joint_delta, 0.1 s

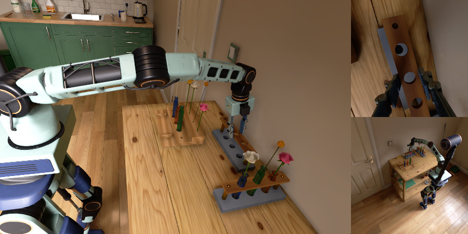R joints 14 71 49 46 129 -64 -73, 770 38 963, 22 2 -98, 97 6 22, 42. Torso joints 427. Base. Camera 319 -539 1491, 22 78 -58, 97 -21 9

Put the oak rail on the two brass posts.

R501504499504497507503492 B500500500
